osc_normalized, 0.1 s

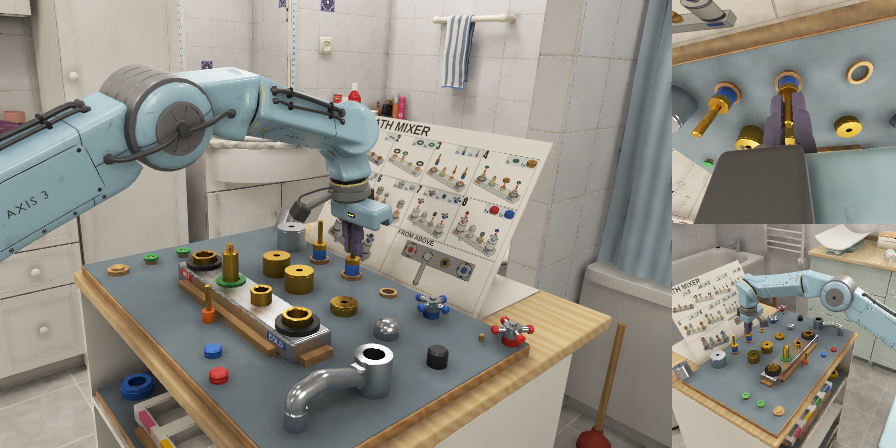R 775 58 875, 14 1 -99, 1 -100 0, 8. Base. Camera 188 -541 1179, 64 70 -30, 75 -66 4

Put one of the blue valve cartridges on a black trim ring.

[0.000, -0.001, 0.043, 0.000, 0.000, 0.000, 0.99, 0.000, 0.000, 0.000]
